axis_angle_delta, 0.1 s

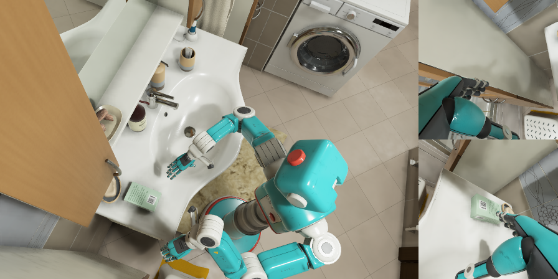R 270 -258 119, -4 7 -100, 99 11 -3, 63, tips 12 -8 81, 16 89 71, 2 94 74, -10 89 70, -24 79 60. L 408 -31 291, 0 0 -100, -100 0 0, 63, tips 10 8 81, 14 -69 82, 3 -70 83, -8 -70 80, -19 -69 68. Camera 456 -15 1162, -28 -28 -92, -90 42 15

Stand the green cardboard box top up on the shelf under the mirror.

right position: 3.5 -0.4 -0.8; rotation: 0.33 -0.22 0.92 8.0; thumb: 0.0 0.0 0.0; index: 0.0 0.1 -0.1; middle: 0.0 0.0 0.0; ring: 0.0 0.0 0.0; little: 0.0 0.0 0.0
left position: 0.0 0.0 0.0; rotation: -0.83 -0.55 0.07 0.1
